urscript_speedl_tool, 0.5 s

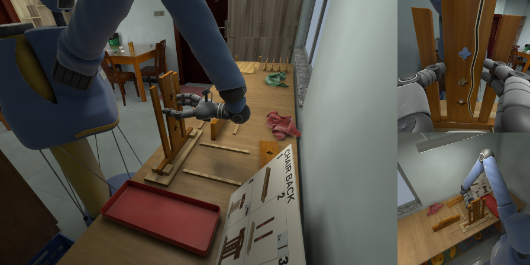R -118 332 706, -93 0 36, 36 0 93, 80, tips 0 -51 176, 15 51 178, -15 51 178. Base. Camera 587, -3 55 83, 100 6 0

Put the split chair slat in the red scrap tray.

speedl(in_tool([0.027, 0.025, -0.089, -0.25, -0.13, 0.02]), a=5)
rq_move(147)
set_thumb([0.000, 0.000, 0.000])
set_index([0.000, 0.000, 0.000])
set_middle([0.000, 0.000, 0.000])
set_base([0.000, 0.000, 0.000])
